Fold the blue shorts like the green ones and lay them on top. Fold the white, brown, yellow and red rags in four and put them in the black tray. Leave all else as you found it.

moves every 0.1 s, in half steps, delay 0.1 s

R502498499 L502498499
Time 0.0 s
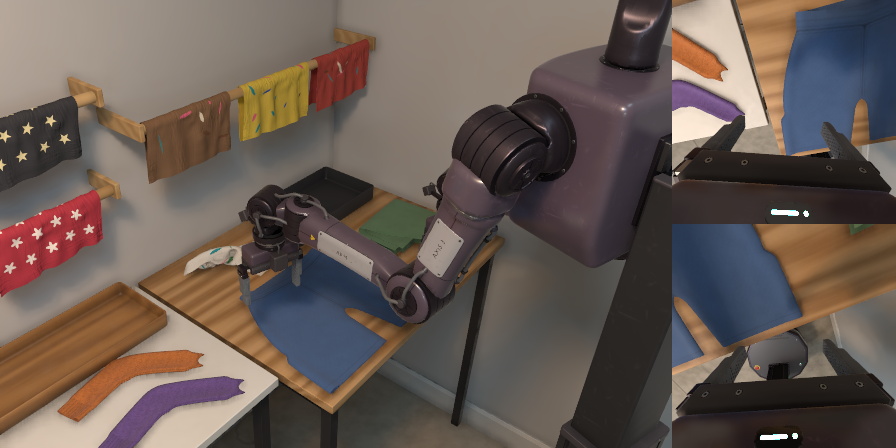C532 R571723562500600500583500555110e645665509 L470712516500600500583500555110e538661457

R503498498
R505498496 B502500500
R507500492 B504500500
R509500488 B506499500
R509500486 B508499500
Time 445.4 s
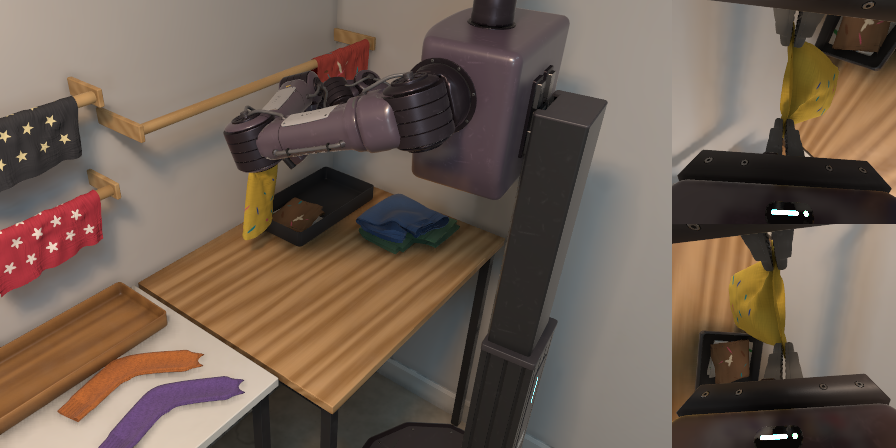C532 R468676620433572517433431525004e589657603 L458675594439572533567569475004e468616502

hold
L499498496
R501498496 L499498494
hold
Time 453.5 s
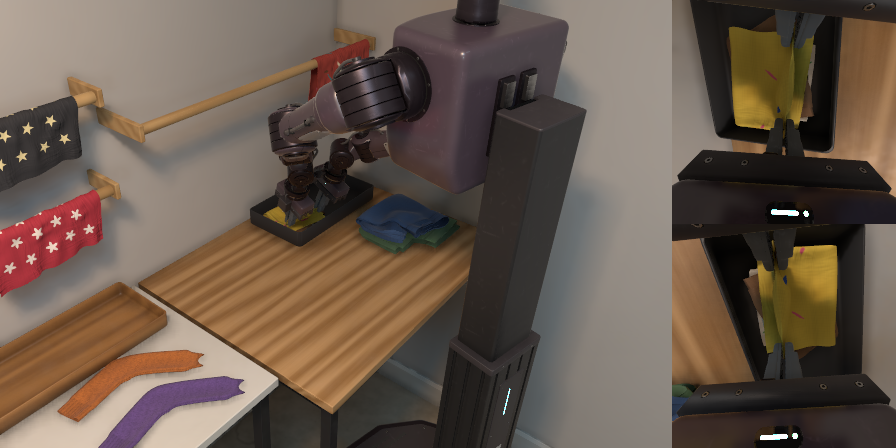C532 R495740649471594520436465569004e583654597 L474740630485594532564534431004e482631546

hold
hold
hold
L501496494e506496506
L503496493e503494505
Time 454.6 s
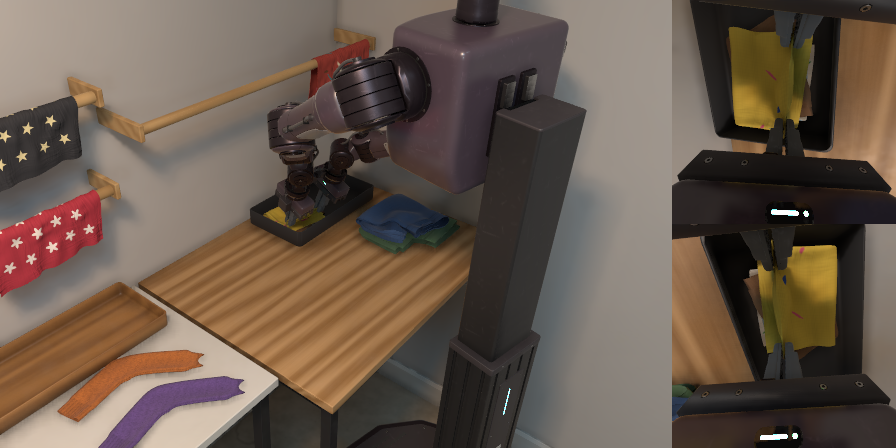C532 R494740649471594520436465569004e583654597 L474740630485594532564534431004e481630546

R504498495 L503498493
R504496495500500500514 L503498493501500502514
R504496495 L503496493
R504494495 L506492494
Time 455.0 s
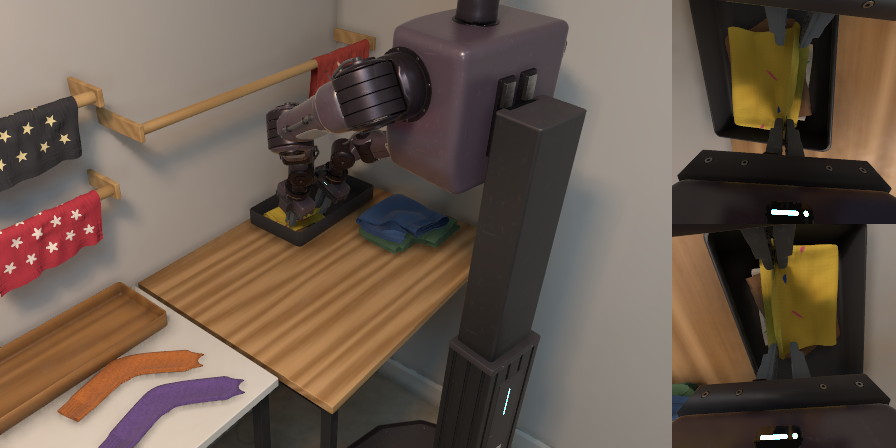C532 R495740648471594520436466569018e584655597 L475740629484593532564534431004e480630545

R506490494 L504488495
R506484494 L503484493
R502478496e499502494 L503478493
R502472496 L504472495
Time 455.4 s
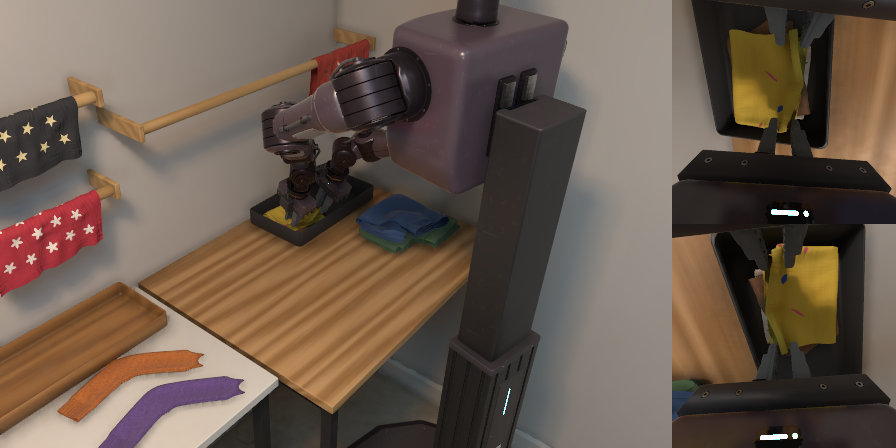C532 R496738648471594520436466569018e586656597 L475738629484593532564534431018e477629544

R503460493 L504460495
R507452496 L506450494
R508458498502498499500 L505458490501498502500
R509468499504496500500 L505468485502494503500
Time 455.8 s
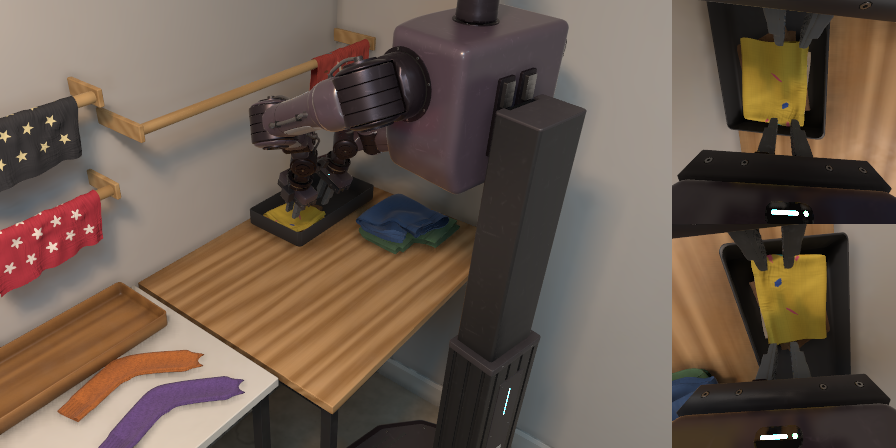C532 R497730647471594520436465569018e589657595 L476730628484593532564534431018e471625542

R509464504508492502500 L506466480505490504500
R511458503510490501503 L505458478506486506503
R511458503510490501500 L505460478506488506500
R511462503508490502500 L506464482505490504500e486488492
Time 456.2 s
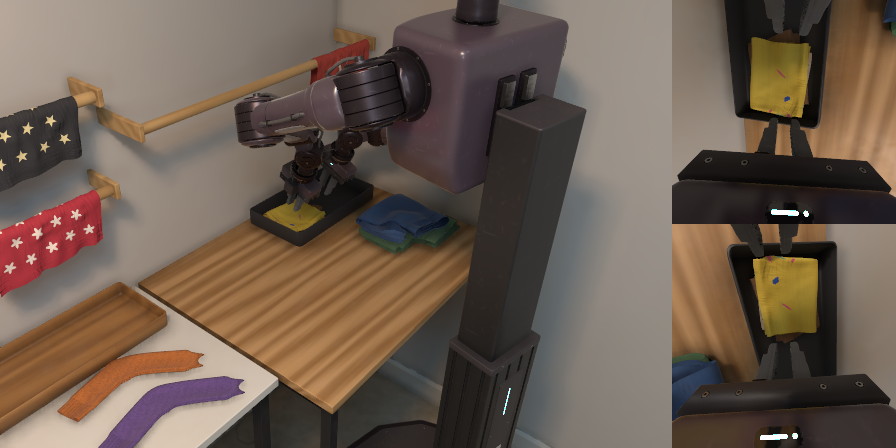C532 R499722648470592524432462563018e594658595 L477722624479592534567539437018e465623538

R508472502506494501500 L502472485502492503500e492490498
R506482501503496501503 L503482489502494503503e496494500
R503490501 L501490494501496502503
L501496497500498500503
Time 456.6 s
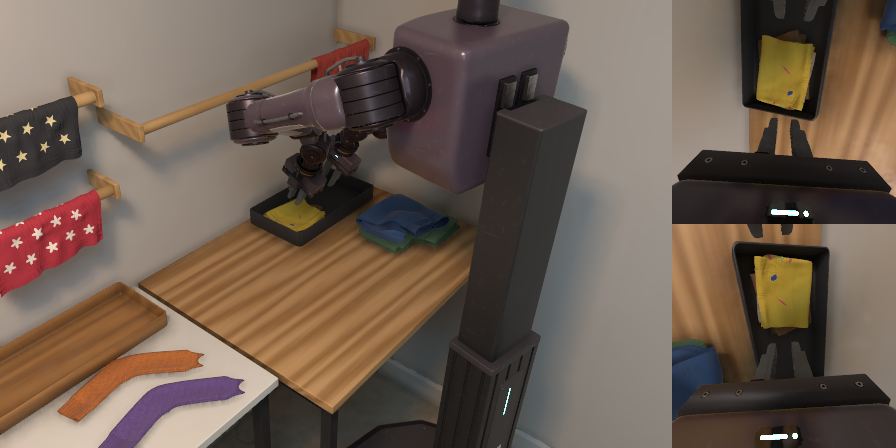C532 R500716649468591526430458557021e598658596 L478716621474590535570543443018e462621536

L501498497500500500503
hold
hold
hold
hold
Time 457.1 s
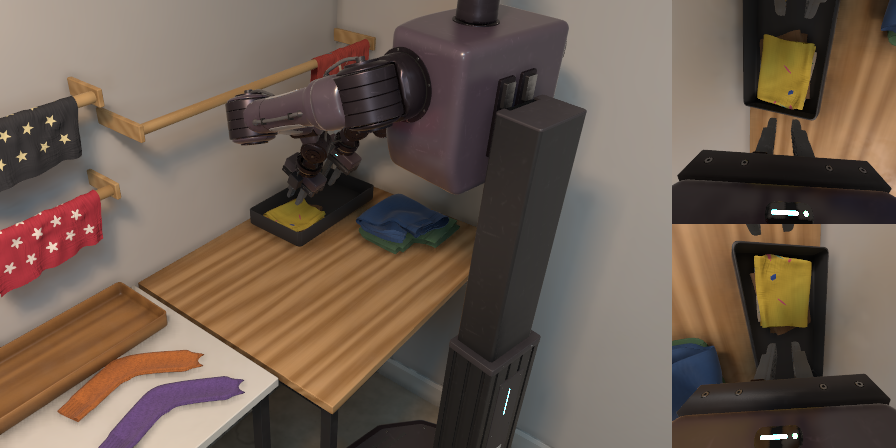C532 R500716649468591526429458557021e598658596 L478716621473590535570543443021e462621536

hold
hold
hold
L502500499
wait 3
R504494495503500501500 L504482495
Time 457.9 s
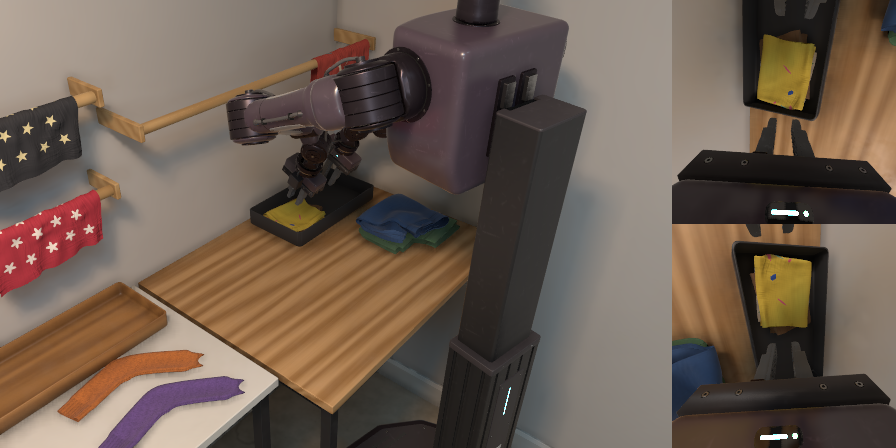C532 R500716649468591526429458557021e598658596 L478716622473590535570543443021e462621537

R505488492 L509462492501500502500
R507482489504500502500 L512442488504500502500
R509476488 L515428486504500502500
R510478487504500502500 L513420487504500502500
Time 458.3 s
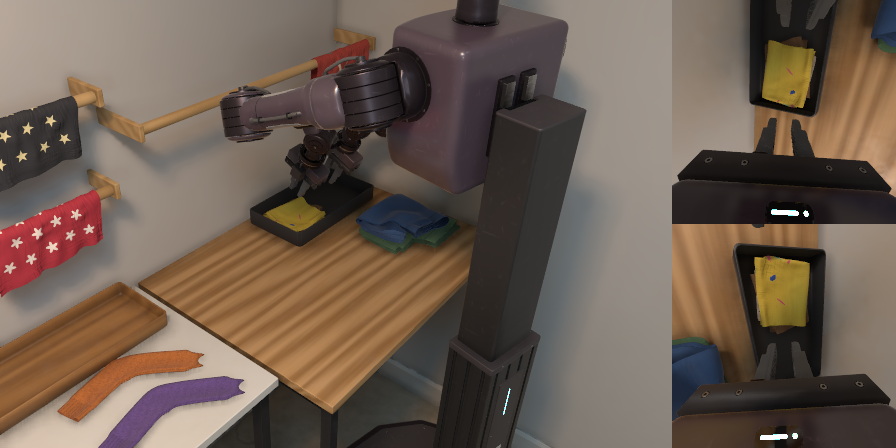C532 R501713647467590528430456556021e600658595 L480707620473589536570544444021e460619535

R509478488505500504500 L514420489504502502500
R507482489505500504500 L512422493e491470505
R505482490 L513422494502500503500e495468510
R506484491504500502500 L510422496502500503500e496470509
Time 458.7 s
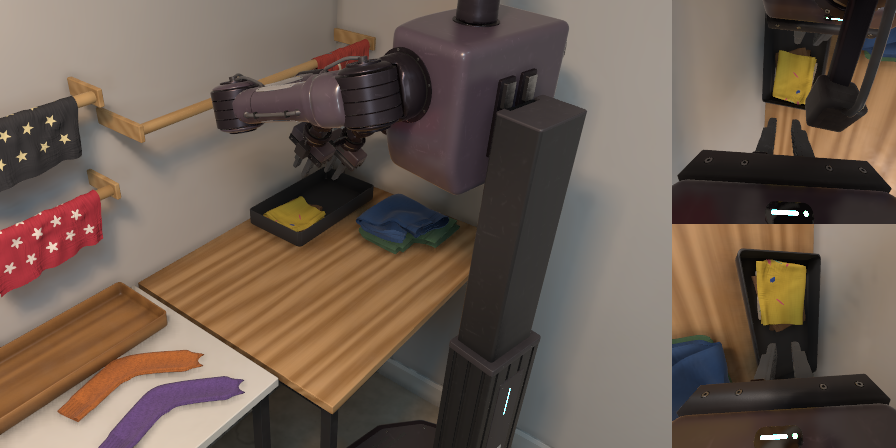C532 R503709645464588531431453555021e604659594 L483689618471588539569547444021e457613534

R505484492 L508422498504500502500e496456512
R504486491503500501500 L509420499e498434520
R504486491503502501500 L511420503501500502500e500422523
R505488492 L514418508501500502500e509416525
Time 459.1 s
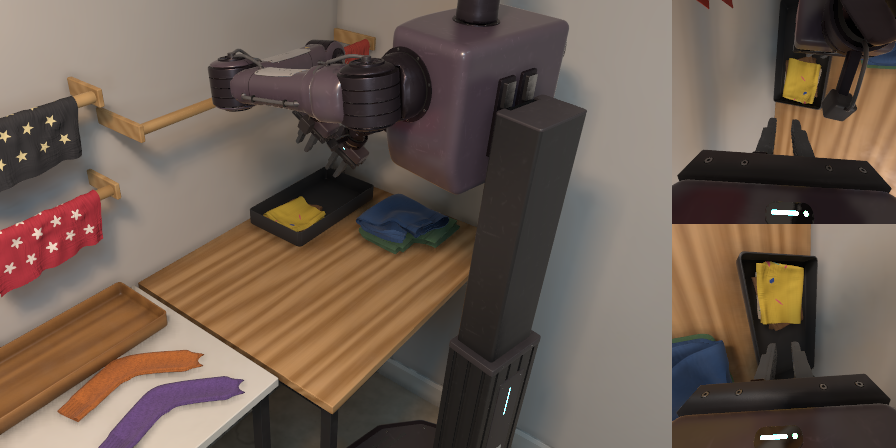C532 R504706644464587533432451554021e606659593 L485671618470586541568549445021e455602536

R503490493501500502500 L516418511501500502500e515418524
R503488493502500503500 L518420515502500503500e521414520
R503490493 L518422517504500502500e524418516
R503490493503500501500 L520426518e529420513
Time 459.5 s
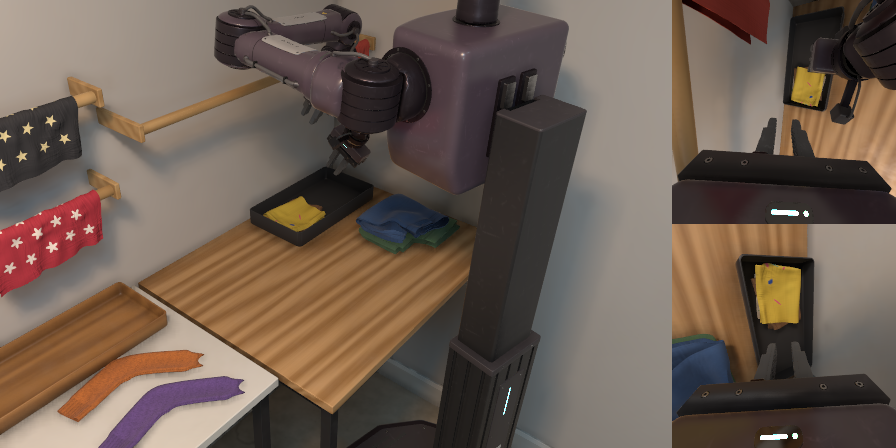C532 R505704643463586534433449554021e608659593 L488654622468585542567552446021e458583541

R501488494 L520428521501500502500e535420511
R501492494 L521432527501500502500e542426512
R501492494501502502500 L524434532e550430512
R501492494 L526436543501500502500e561430514
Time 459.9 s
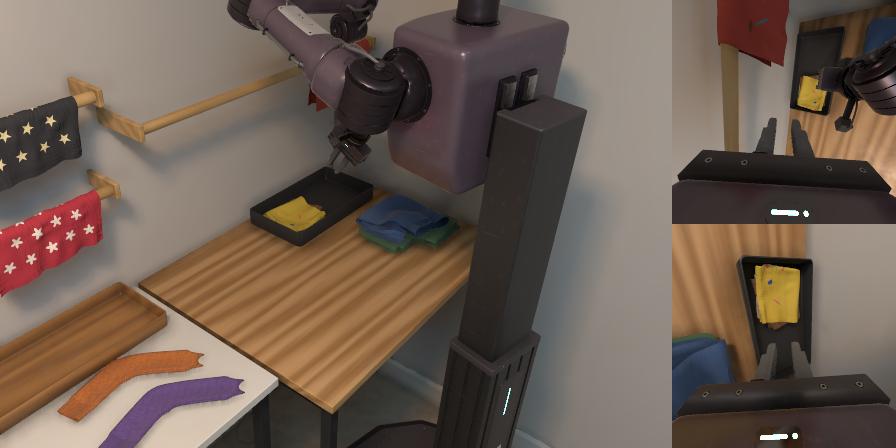C532 R505702642462586535433448553021e609659593 L493638628468584543566553447021e466566544

R504492495 L526438554e573434516
R504494495501498502500 L525444560e580448519
R501494494 L522454562503500501500e571474524
R500494496 L513472563
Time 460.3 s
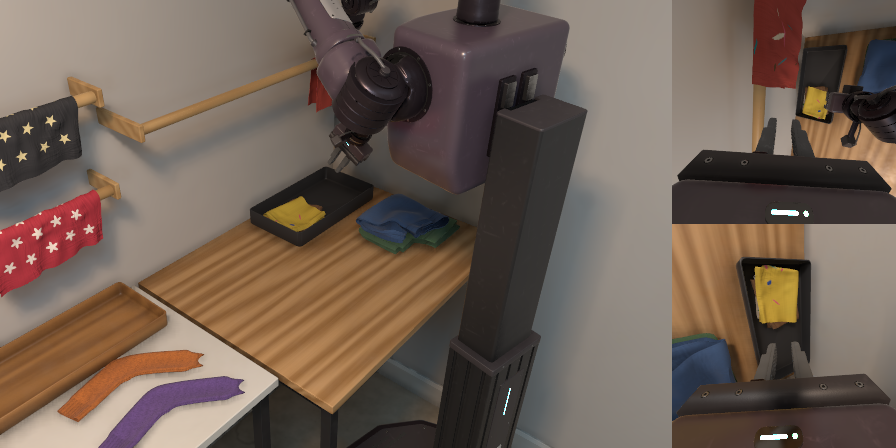C532 R505701641461585536434447553021e610659593 L498626640467584544566554447021e482551547

R499494494 L502490560
L490502556499502498500
L482508551
L482512539
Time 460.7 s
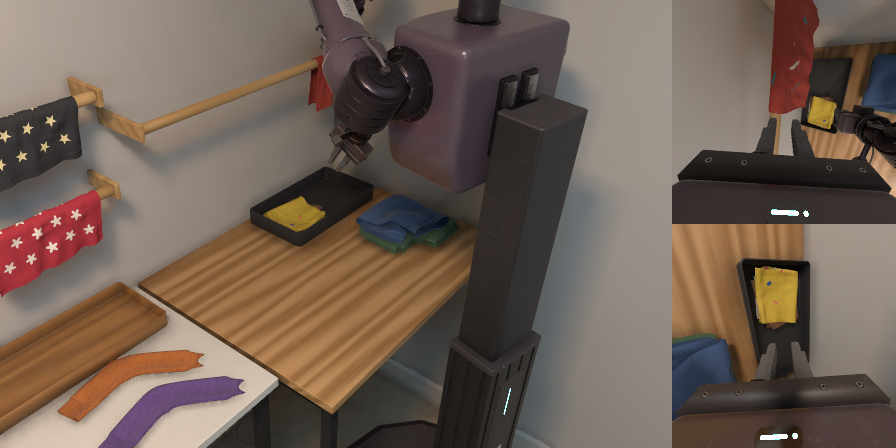C532 R505700641461585536434447553021e610659592 L498624654468584544566553446021e493554554

R501496494 L488510526e516538523
L495504510
hold
L499498494
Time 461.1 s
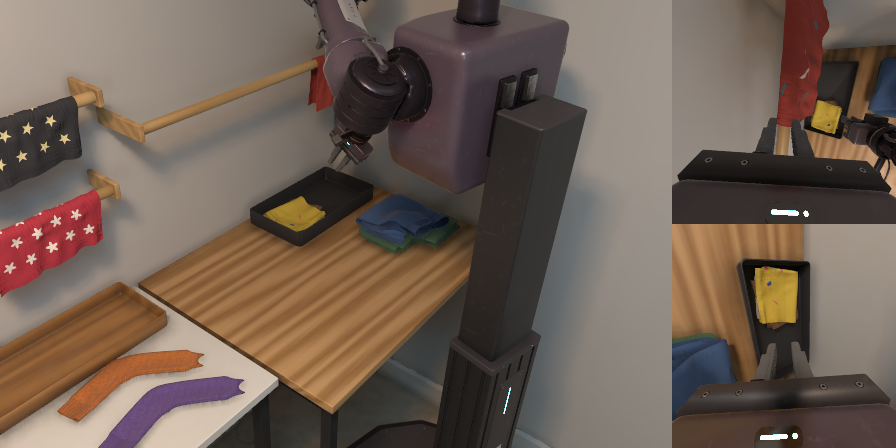C532 R505700641461585536434447553021e610659592 L496626660468584544566553446021e497560558

hold
hold
hold
R499500498 L500500496
L499500494
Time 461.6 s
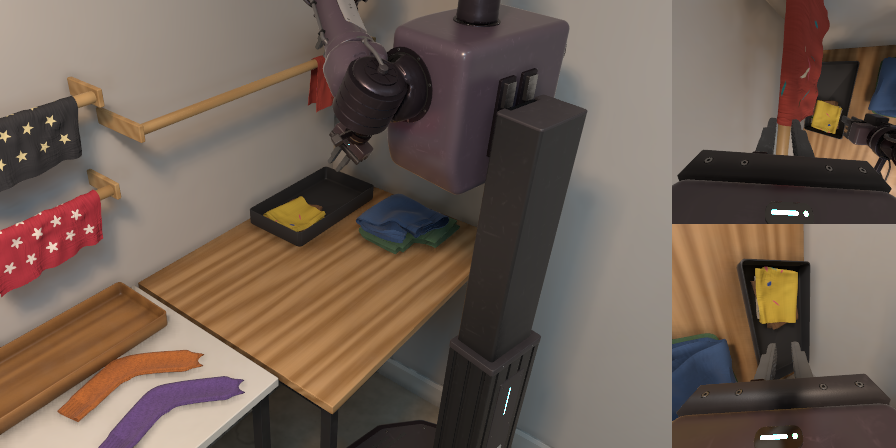C532 R505700641461585536434447553021e610659592 L496626660468584544566553447021e496560558

hold
hold
hold
L496508500499498498500
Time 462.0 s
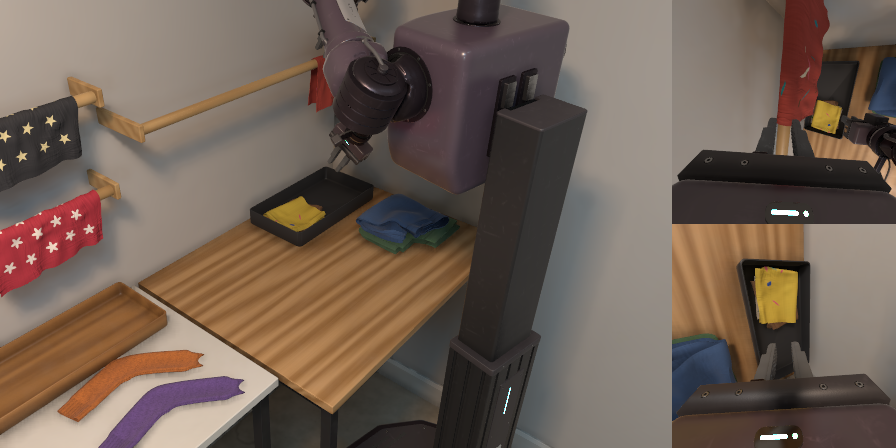C532 R505700641461585536434447553021e610659592 L496626660468584544566553446021e496560558

L493520507
L491524508
L489520505
L491514501e499524510
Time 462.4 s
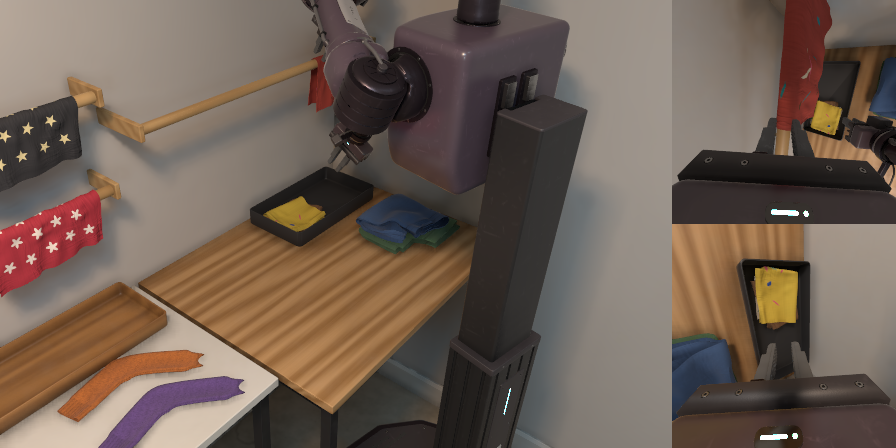C532 R505700641461585536434447553021e610659592 L494630662468584543566552447021e497563560

L493510497e495524508
hold
L495500496
L496500498500500500497
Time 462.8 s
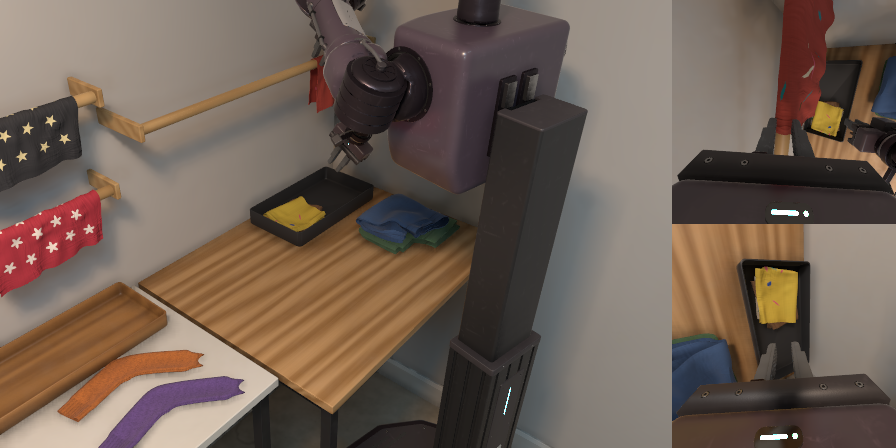C532 R505700640461585536434447553021e610659592 L493633662468584543566552447021e496566561

L496500498501500502508
hold
hold
hold
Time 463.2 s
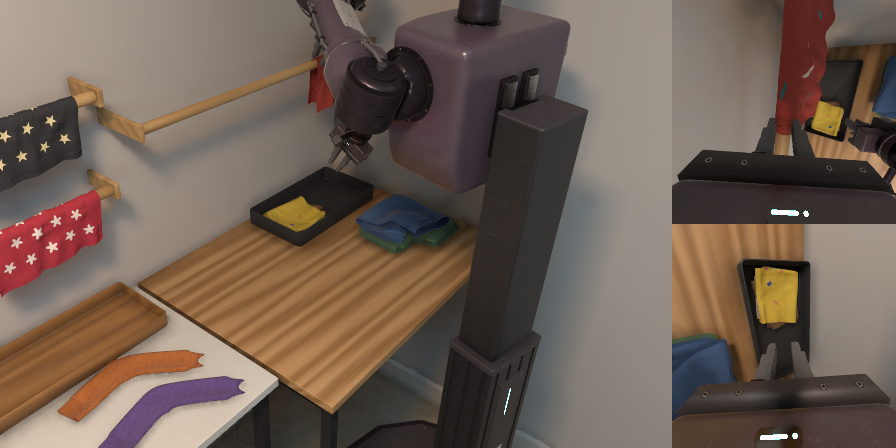C532 R505700641461585536434447553021e610659592 L493633662468584543566553447021e496566561

hold
L496500498
hold
L496500498500500500490
L496500498500500500509
hold
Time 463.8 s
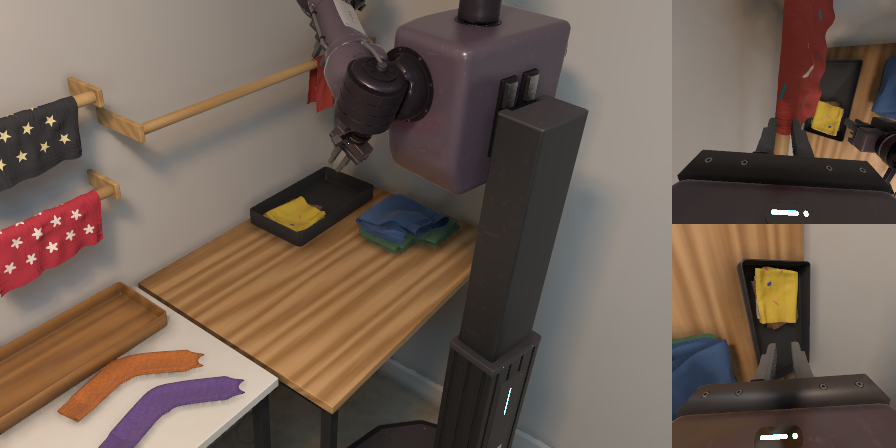C532 R505700640461585536434447553021e610659592 L493633662468584543566552446020e497566561

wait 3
L494500499503500501490
hold
L496500498
L496500498500500500500
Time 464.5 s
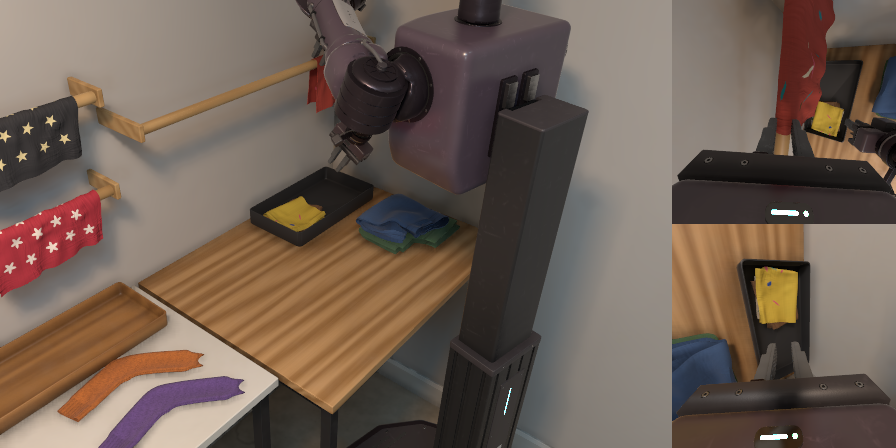C532 R505700640461585536434447553021e610659592 L493633662468584544566553447020e496566561

hold
R497500499
L493506500500500500495
L493504500500500500495
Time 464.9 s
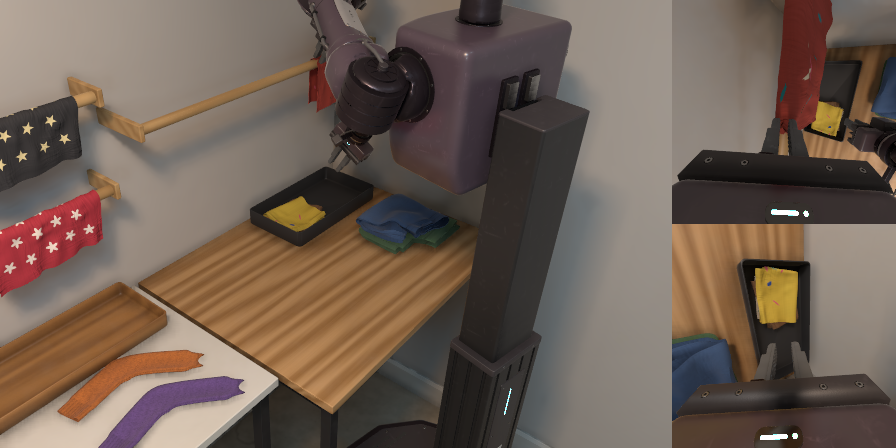C532 R505700640461585536434447553021e610659592 L494632662468584544566552447006e496566561

L493506500
hold
L494504499
hold
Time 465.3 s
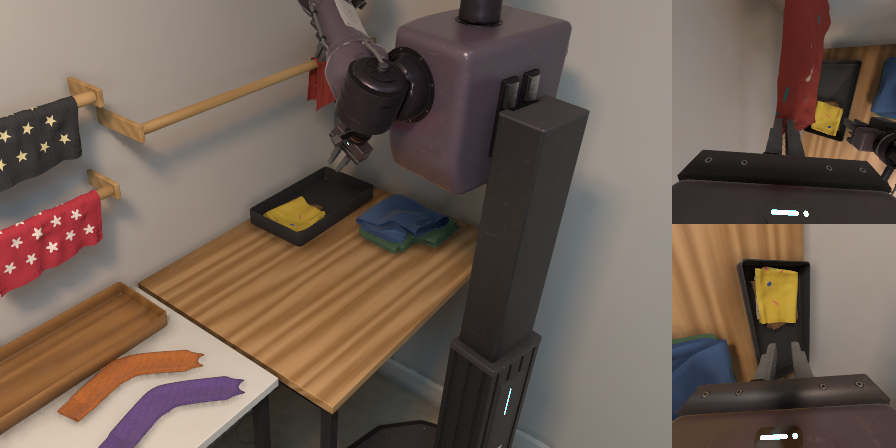C532 R505700640461585536434447553021e610659592 L494632662468584543566552447004e497566561

hold
L494502499
hold
hold
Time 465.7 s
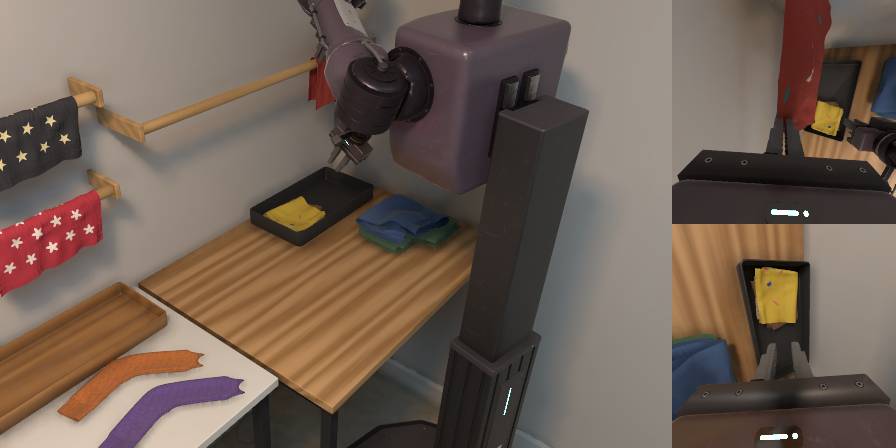C532 R505700641461585536434447553021e610659592 L494631662468584543566552447004e497566561

hold
hold
hold
hold
L494502490501500502500
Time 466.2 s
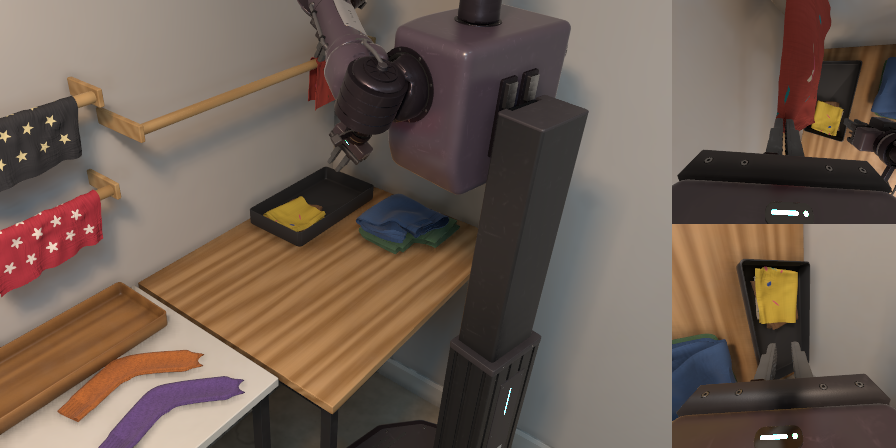C532 R505700641461585536434447553021e610659592 L494631662468584543566552447004e497566561

L492498484
L484496477
L478496469
L476498465
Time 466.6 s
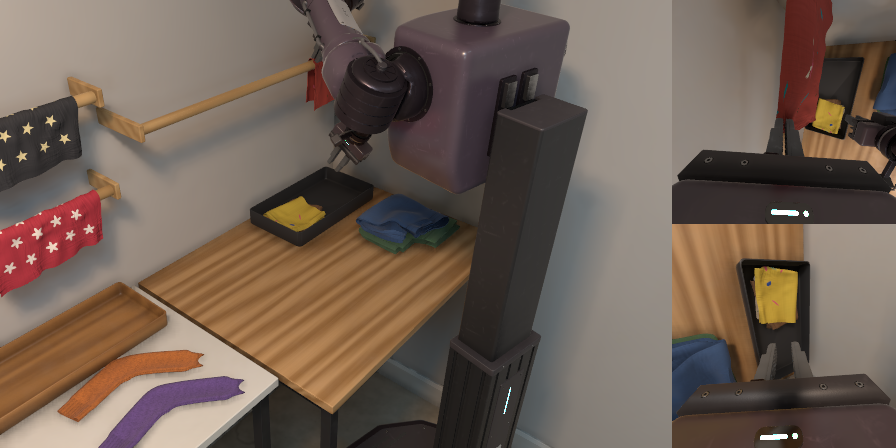C532 R505700641461585536434447553021e610659592 L491631659467584544566553447003e493564559

L479498466500500500495
L479498466
L478498469
L478498469498498501500
